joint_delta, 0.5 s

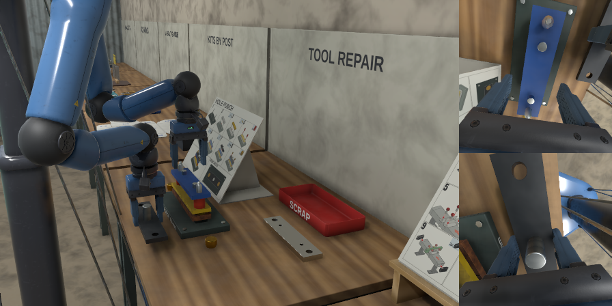R joints -46 -37 120 0 -83 -43, 166 -129 53, 0 0 -100, -100 2 0, 54. L joints -47 -1 113 0 -113 137, 313 -33 164, 0 1 -100, -100 1 0, 74. Torso joints 838. Base. Camera -29 -1218 569, 35 89 -29, 93 -37 0

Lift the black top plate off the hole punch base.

R502519421500560498490 L497502496503504504500 B500500500
